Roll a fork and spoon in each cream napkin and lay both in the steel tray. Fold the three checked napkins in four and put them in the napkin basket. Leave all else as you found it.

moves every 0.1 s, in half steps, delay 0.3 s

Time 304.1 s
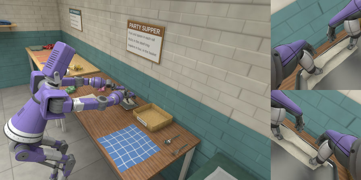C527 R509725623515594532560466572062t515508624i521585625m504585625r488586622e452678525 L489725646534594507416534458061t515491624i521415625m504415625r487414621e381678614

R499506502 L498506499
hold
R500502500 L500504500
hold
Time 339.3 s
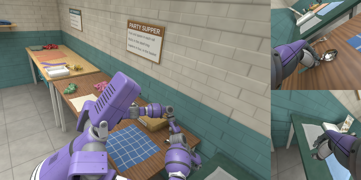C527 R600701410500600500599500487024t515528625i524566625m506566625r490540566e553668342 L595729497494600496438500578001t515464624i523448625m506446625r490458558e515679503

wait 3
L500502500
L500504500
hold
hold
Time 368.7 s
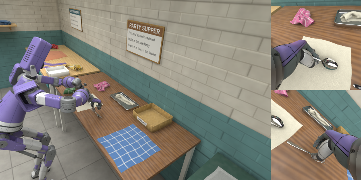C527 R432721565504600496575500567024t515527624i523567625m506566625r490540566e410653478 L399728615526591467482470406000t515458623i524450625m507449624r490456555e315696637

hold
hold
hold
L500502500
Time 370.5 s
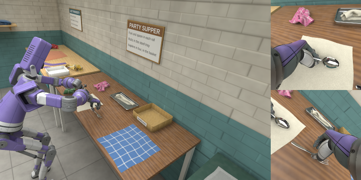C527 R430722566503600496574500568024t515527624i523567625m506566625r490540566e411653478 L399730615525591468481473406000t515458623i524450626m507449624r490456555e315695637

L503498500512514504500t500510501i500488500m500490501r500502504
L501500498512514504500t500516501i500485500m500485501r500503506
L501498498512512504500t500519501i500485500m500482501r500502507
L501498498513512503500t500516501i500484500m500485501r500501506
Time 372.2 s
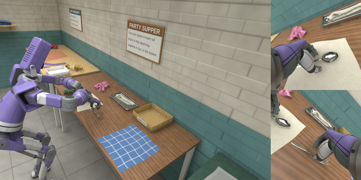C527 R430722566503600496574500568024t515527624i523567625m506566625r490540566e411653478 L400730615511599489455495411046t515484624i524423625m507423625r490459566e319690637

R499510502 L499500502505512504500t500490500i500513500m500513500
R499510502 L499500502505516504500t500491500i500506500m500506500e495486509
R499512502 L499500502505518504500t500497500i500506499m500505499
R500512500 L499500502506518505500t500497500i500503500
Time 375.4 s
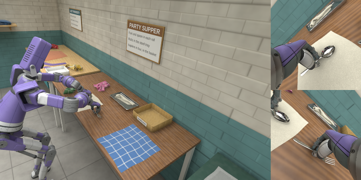C527 R430731567504600496574500567006t515536624i524557626m506556625r490540566e412657481 L398730617497600505419500442019t514471624i524437625m506436625r490460563e316684642

Rt501512496i499496498m500496498r500500497
Rt502516495i499494498m499494497
Ri499494497r500500497
Ri498492497m499494497r500500497
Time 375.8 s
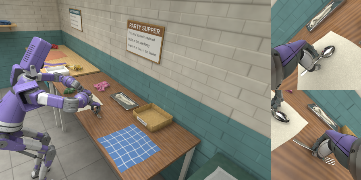C527 R430731567504600496574500567004t515536624i524555626m506555625r490540565e412657481 L398730617497600505419500442031t514476624i524430625m506429625r490460566e316684642

R500502500t501514495
Rr500500497
hold
Rr500501497 L500498500
L500492500
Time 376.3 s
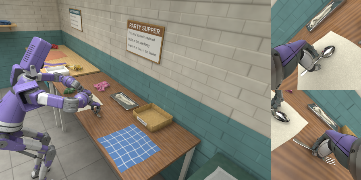C527 R430731567504600496574500567003t515537624i524555626m506555625r490540561e412657481 L398730617497600505419500442032t514476624i524430625m506429625r490460566e316684642

L500484500
Rr500501499 L500474500e503482505
L500468500
L500476500
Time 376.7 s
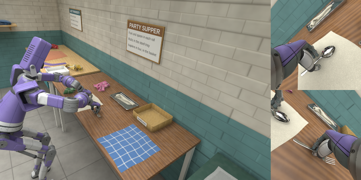C527 R430731567504600496574500568003t515537624i524555626m506555625r490541557e412657481 L398729617497600505419500442032t514476624i524430625m506429625r490460566e316684642

hold
hold
hold
R500494500 L498486506500504500500
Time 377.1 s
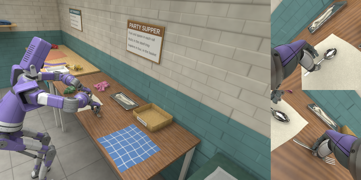C527 R430731567504600496574500567003t515537624i524555626m506555625r490542557e412657481 L398724617497600505419500442032t514476624i524430625m506429625r490460566e317681643

R500484500 L493472515500510500500
R499474504 L488462527498516499500
R496472507 L484460536498518499500
R490478515e503486515 L480470546498520499500
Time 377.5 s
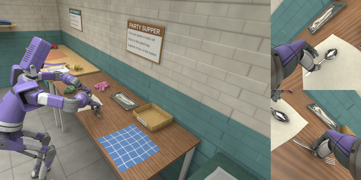C527 R430730567504600496574500567003t515537624i524555626m506555625r490542557e412656481 L398721618497600505417500445032t514476624i524430625m506429625r490460566e316679644

R484484526500502500500e507486529 L479482555497522500500
R476490539e510492544 L475490562496522499500
R467494553r500501499e513494557 L473494568496520499500
R460494565e513494570 L473492571497520497500
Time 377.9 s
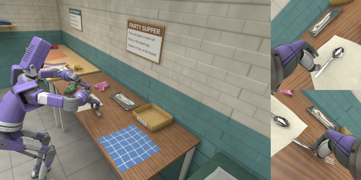C527 R429725570504600496574500567000t515543622i523551624m506552623r490542557e412654483 L394715627498600504410500457032t514476624i524430625m506429625r490460566e306675650

R462496559t500498502i501499501m501499502r500498510e510494567 L479496558498518499500
R481496533e504498537 L492498529
R496500507500502500500t500500502 L498500506
Rt500501500i499498499m500499499
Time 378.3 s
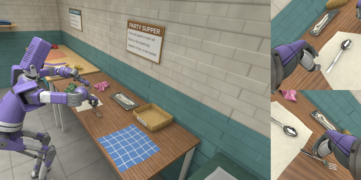C527 R421724582504600496574500567000t515543623i524551625m506552624r490542558e415652497 L389713641500600502404500471032t514476624i524430625m506429625r490460566e294674655

Rt500504499i499497499m500497499r500500498
Rr500500497
R501500498i499498499m500498499 L499500502
R506500492t500498499i500503500m500503499r501500500 L499500504500504500500
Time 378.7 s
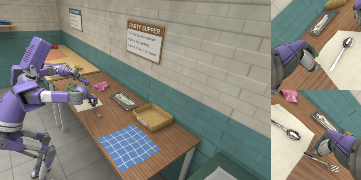C527 R421724583504600496575500566000t515541624i524551625m507551625r490541566e415653498 L388713642500600502404500472032t514476624i524430625m506429625r490460566e293674655

R509500486501498498500t500491500i500508500m500510500r500500502 L498500512500506500500
R514500480504498498500t500488500i501509499m500513500r500500503 L495500519498510499500
R517500476i500511500 L494500523497512500500
R518502471504498498500 L493500528497514500500
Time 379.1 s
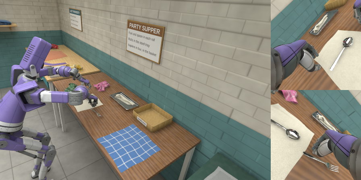C527 R421724582504600496575500567000t515539624i524553625m507554625r490541564e415653496 L388713643500600502403500474032t514476624i524430625m506429625r490460566e292674655

R518502471504496498500t500498500 L494500529498514499500
R518504471504496498500 L493502531498514499500
R520504472504498498500 L492502532500514500500
R519506474503498500500 L492500532500516500500
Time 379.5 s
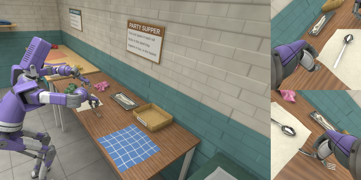C527 R425724577505600499573497568020t515530624i524564625m507564625r490541566e413654488 L387713648500600501401500484032t514476624i524430625m506429625r490460566e289673655

R517508473503498500500 L493500533500518500500
R516514474503498500500 L493502533500520500500
R514520480503498500500e494504479 L492504532500520500500
R508522491e498504493 L493504528500518500500
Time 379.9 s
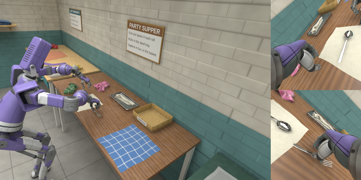C527 R429725571506600502572494569020t515529624i524564625m507564625r490541566e411656481 L385714655500600500400500495032t514476624i524430625m506429625r490460566e287673656

R503522497503500500500e500504500 L495502525500514500500
R500520500e500510500 L497502516500510500500
R500514500e500508503 L498502509500508500500
hold
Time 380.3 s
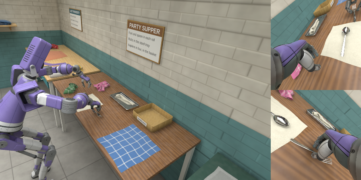C527 R431729568506600503572493569020t515529624i524564625m507564625r490541566e411657478 L384714661500600500400500508032t514476624i524430625m506429625r490460566e287673656

hold
hold
Rt500501500i500499500m500499500
Rt500505500i500495500m500495500
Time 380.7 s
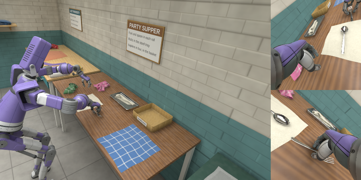C527 R431731568506600504572493570020t515529624i524564625m507564625r490541566e411658478 L384714662500600500401500512032t514476624i524430625m506429625r490460566e287673656

hold
R501504498i500495500m499495500
Rt500504500i500495500m499495500
Rt500504500i500495500m500495500
Rt500504500i500495500m500495500
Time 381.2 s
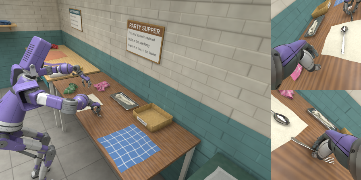C527 R431731568506600504572493570012t515533624i524559625m507559625r490541566e411658478 L384714662500600500401500512032t514476624i524430625m506429625r490460566e287673656

Rt500505500i500495500m500495500
Rt500503499i500499499m500499499
Rt501507497i499498498m500498498r500500498
Rt501512496i498496498m500496497r500500497
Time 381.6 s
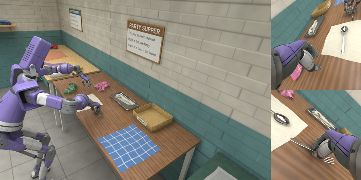C527 R431731568506600504571493570005t515535625i524554626m506554626r490541566e411658478 L384714662501600500401500512032t514476624i524430625m506429625r490460566e287673656

Rt501512496r500500497
Ri499495498r500500497
Ri499494498m499495498r500500497
Rr500500497
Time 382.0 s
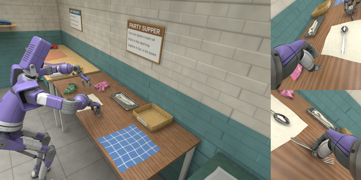C527 R431731568506600504572493570003t515536624i523554625m507554625r490541564e411658478 L384714662500600500401500512032t514476624i524430625m506429625r490460566e287673656

Rr500500497
hold
Rr500501497
hold
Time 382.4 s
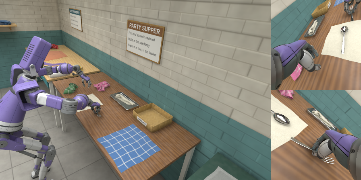C527 R431731568506600504571493570003t515536624i524554625m506554625r490541559e411658478 L384714662500600500401500512032t514476624i524430625m506429625r490460566e287673656

hold
R502492501r500501499
R499480504
R492470516
R483468527
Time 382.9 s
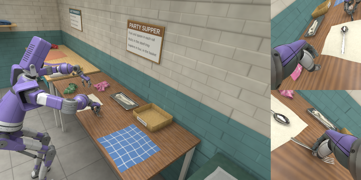C527 R431731568506600504572493570003t515536624i524554625m506554625r490542557e411658478 L384714662500600500401500512032t514476624i524430625m506429625r490460566e287673656

R475476537498500499500
R473484543
R470492546500502500500e513492554
R469496547e512490559
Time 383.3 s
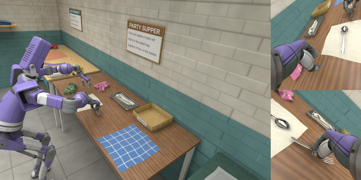C527 R429725572506600504572493569003t515536624i524554625m506554625r490543556e412656482 L384714662500600500401500512032t514476624i524430625m506429625r490460566e287673656

R469496547500502500500
R468496549
R468496552500502500500
R467500550
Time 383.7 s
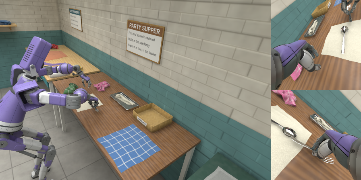C527 R422724582507600503572493569003t515536624i524554625m506554625r490543556e414654493 L384714662500600500401500512032t514476624i524430625m506429625r490460566e287674656

R465498552
R467498550500502500500e498498563
R467500550e496496561
R467502550500502500500e493500562
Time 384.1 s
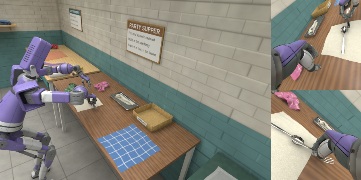C527 R416723592507600503573493568003t515536624i524554625m506554625r490543556e415655506 L384714662500600500401500512032t514476624i524430625m506429625r490460566e287673656

R467502553500502500500e491504562
R469500554e488502562
R468502549500502500500
R468504546
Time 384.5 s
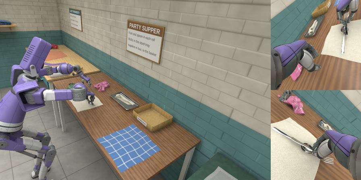C527 R409723603506600503574493567003t515536624i524554625m506554625r490543556e414655519 L384714662500600500401500512032t514476624i524430625m506429625r490460566e287673656

R474506538
R479512529501502498500t500510497r500501499
R488516518
R491518511
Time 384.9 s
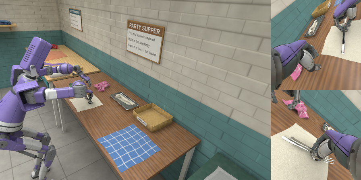C527 R402724613506600503575493566003t515536624i524554625m506554625r490543556e411657530 L384714662500600500401500512032t514476624i524430625m506429625r490460566e287673656

hold
R499504502
hold
hold
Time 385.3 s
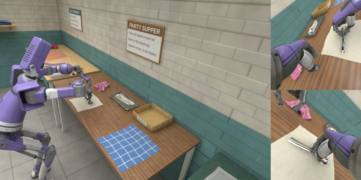C527 R399727617507600503575493565003t514536624i523554625m506554625r490543555e409659534 L384714662500600500401500512032t514476624i524430625m506429625r490460566e287673656

hold
R500502500499500502500
R501504498499502502500
R500506500
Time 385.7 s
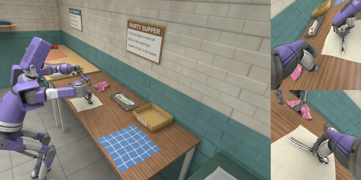C527 R399727617507600503575493565003t514536624i523554625m506554625r490543555e409659534 L384714662500600500401500512032t514476624i524430625m506429625r490460566e287673656

R500504500502502501500
R500502500e500496500
hold
hold
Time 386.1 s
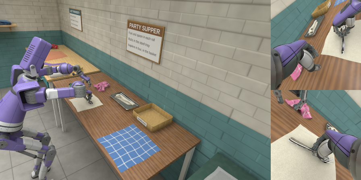C527 R399728617506600503576493564003t514536624i523554625m506554625r490543555e409660534 L384714662500600500401500512032t514476624i524430625m506429625r490460566e287673656

hold
Rt501505499i500498499m500497499
Rt499500500i500499500m500499500
Rt500499500i500501500m500501500
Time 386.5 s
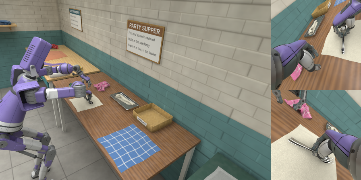C527 R399728617506600503577493564003t514536624i523554625m506554625r490543555e409659534 L384714662500600500401500512032t514476624i524430625m506429625r490460566e287673656

Rt500499500i500502500m500502500
Rt500499500i500503500m500503500
Rt500498500i500503500m500503500
Rt500492500i500510500m500510500r500498504
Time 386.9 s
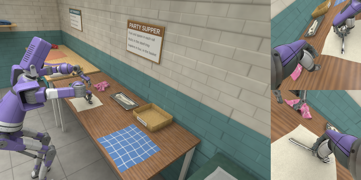C527 R399728617506600503576493564006t514534624i524555625m506555625r490543555e409659534 L384714662500600500401500512032t514476624i524430625m506429625r490460566e287673656

Rt501491500i500511500m500511500r500497506
Rt501494500r500498507
Rr500499506
hold
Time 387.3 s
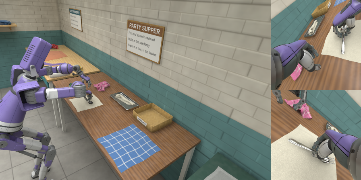C527 R399728617506600503576493564018t514529624i524562625m506562625r490542558e409659534 L384714662500600500401500512032t514476624i524430625m506429625r490460566e287673656

Rr500500503
hold
hold
hold
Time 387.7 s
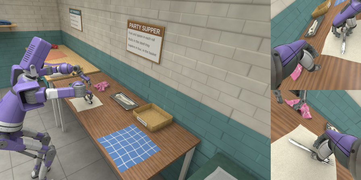C527 R399728617506600503576493564028t515525624i524568625m506568625r490540565e409659534 L384714662500600500401500512032t514476624i524430625m506429625r490460566e287673656

hold
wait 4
R500486500 L504500498500502500500
R500472500 L507502495502506501500
R502462501500496500500 L512502492502508501500
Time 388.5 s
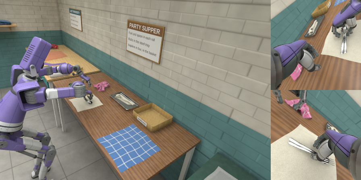C527 R399728617506600503576493564028t515525624i524568625m506568625r490540566e409659534 L384714662500600500401500512032t514476624i524430625m506429625r490460566e287673656

R507462501497492500500 L514502489503510500500
R517466498497482500500 L519502487504510498500
R526472493498474499500e511474465 L520502485504510498500
R537478486498470499500 L520504485504510498500
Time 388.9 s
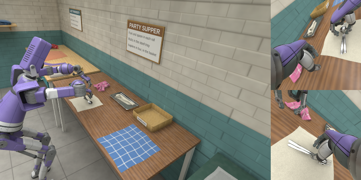C527 R399723617506600503575494566028t515525624i524568625m506568625r490540566e410656533 L386715661500600501401500516032t514476624i524430625m506429625r490460566e290674655

R545482483496468499500 L519502487504510498500
R554486482496466499500 L519504487504510498500
R552490483496468499500 L519502490503510497500
R548494485497468500500 L519504490503510497500
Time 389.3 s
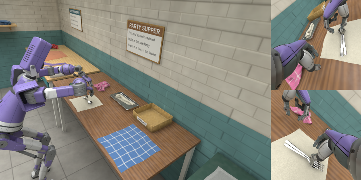C527 R406717615506600502562494579028t515525624i524568625m506568625r490540566e412651524 L390715658501600504403501523032t514476624i524430625m506429625r490460566e294674654

R544496490498468499500 L516504490501508498500
R540498492498468499500 L516504490503508500500
R538500492498468496500 L516504490501508498500
R535502492498468496500e501498486 L516504490501508498500
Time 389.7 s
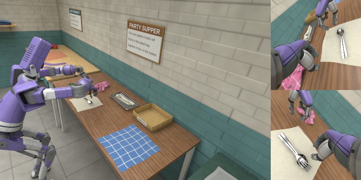C527 R416715612506600501542496591028t515525624i524568625m506568625r490540566e414651516 L394716656504600506405502530032t514476624i524430625m506429625r490460566e297675653

R533504494500468497500e502502491 L515504491501508498500e514498496
R532504495500468497500 L515504491503508497500e513496497
R532506495500468497500 L514504493503510497500
R528508497501470496500 L512504492501508498500
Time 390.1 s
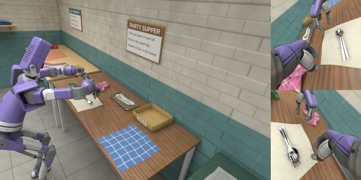C527 R424715610508600502520497598028t515525624i524568625m506568625r490540566e414651513 L397717653505600507407502536032t514476624i524430625m506429625r490460566e301675652

R523508498501474496500 L511502493501506498500
R517508498500480497500 L508502496501504498500
R511506499498486499500 L504502498500504500500
R506504499500492500500
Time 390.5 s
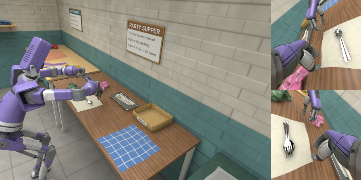C527 R430716610510599504498496600028t515525624i524568625m506568625r490540566e415655512 L400718652506600508409503541032t514476624i524430625m506429625r490460566e303676651

L501500498
hold
hold
hold
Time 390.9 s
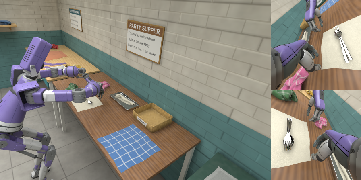C527 R432717610510599505489496599028t515525624i524568625m506568625r490540566e415658513 L401718651507599508410503543032t514476624i524430625m506429625r490460566e304676651

Lt500504501i500494501m500498500r500500501
Lt500515502i499483502m500489502r500502513
Lt501526501i498476501m499478502r499489539
Lt501529498i498473497m498476501r497453553
Lt501521497i498482497m498476498r498436538
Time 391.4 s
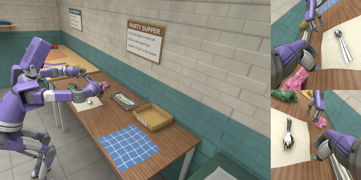C527 R432717609510599505489496599028t515525624i524568625m506568625r490540566e415658513 L401718651507599508410503543043t514482625i524422627m506426626r490461570e304676651

Lr499454514
Lt500504499r500477499
Li500499500r500490498
Ri500501500
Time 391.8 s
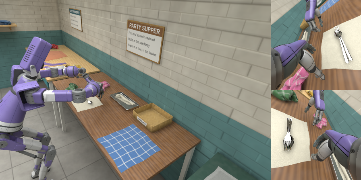C527 R432717609510599505489496599028t515525624i524568625m506568625r490540566e415658513 L401718651507599508410503543096t515511623i521395624m504396626r488403624e304676651

Rt500496500i500506501m500502500r500499501
Rt500485502i500518503m500512502r500498513
Rt500473501i498525501m499521502r499507537
Rt500470498i497529497m498526501r497544552
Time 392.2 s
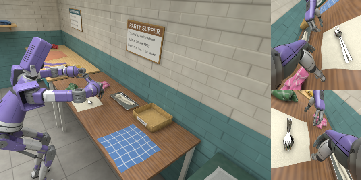C527 R432717609510599505489496599030t515524624i524570626m506569625r490540566e415658513 L401718651507599508410503543096t515512623i521395624m504394625r487394622e304676651

Rt500478496m498525498r498561539
Rt500488497m499517497r499550515
hold
Rr500512498
